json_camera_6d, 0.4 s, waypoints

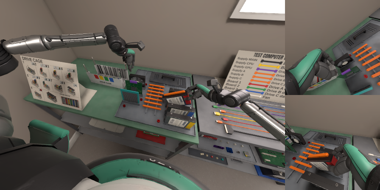R 250 6 551, -57 41 72, 26 -74 62, 20, tips 14 28 124, 23 64 126, 6 64 125, -10 40 61, -21 39 55. L -65 -160 560, 1 64 77, -26 75 -61, 9, tips 15 -30 124, 15 -64 126, 7 -43 74, -10 -40 66, -22 -39 60. Base. Head 17 49. Camera 562, -1 -64 -77
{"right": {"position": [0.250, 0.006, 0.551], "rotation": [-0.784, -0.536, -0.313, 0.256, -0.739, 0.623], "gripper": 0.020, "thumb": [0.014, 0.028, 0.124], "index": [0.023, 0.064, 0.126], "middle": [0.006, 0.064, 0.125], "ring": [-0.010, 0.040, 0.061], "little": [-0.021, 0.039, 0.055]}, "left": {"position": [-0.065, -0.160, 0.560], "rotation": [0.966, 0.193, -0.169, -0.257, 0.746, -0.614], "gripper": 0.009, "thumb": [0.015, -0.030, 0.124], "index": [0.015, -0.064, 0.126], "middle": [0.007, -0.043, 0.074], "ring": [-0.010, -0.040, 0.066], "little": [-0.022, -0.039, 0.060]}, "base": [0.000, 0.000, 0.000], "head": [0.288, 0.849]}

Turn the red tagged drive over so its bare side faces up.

{"right": {"position": [0.199, -0.020, 0.543], "rotation": [-0.912, -0.398, -0.097, 0.259, -0.744, 0.616], "gripper": 0.005, "thumb": [0.018, 0.054, 0.115], "index": [0.022, 0.050, 0.121], "middle": [0.006, 0.051, 0.120], "ring": [-0.010, 0.040, 0.058], "little": [-0.021, 0.039, 0.053]}, "left": {"position": [-0.065, -0.160, 0.560], "rotation": [0.966, 0.193, -0.170, -0.257, 0.746, -0.614], "gripper": 0.009, "thumb": [0.015, -0.030, 0.124], "index": [0.015, -0.063, 0.126], "middle": [0.007, -0.043, 0.074], "ring": [-0.010, -0.040, 0.066], "little": [-0.021, -0.039, 0.060]}, "base": [0.000, 0.000, 0.000], "head": [0.287, 0.847]}
